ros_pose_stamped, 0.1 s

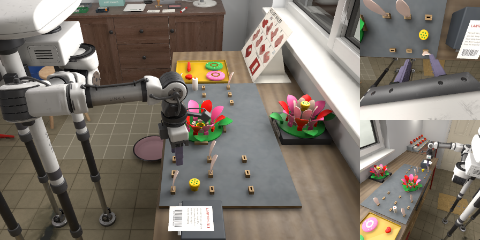R 582 -279 144, 1 0 -100, 27 -96 0, 48. Base. Camera 628 -945 733, -4 82 -57, 100 3 -3
pose: {position: {x: 0.5822, y: -0.2794, z: 0.1444}, orientation: {x: -0.991, y: -0.137, z: -0.007, w: 0.001}}
gripper: {position: 0.0478}
base: {forward: 0.0000, left: 0.0000, turn_left: 0.000}

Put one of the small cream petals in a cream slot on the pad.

pose: {position: {x: 0.5810, y: -0.2993, z: 0.1353}, orientation: {x: -1.000, y: -0.017, z: -0.006, w: -0.004}}
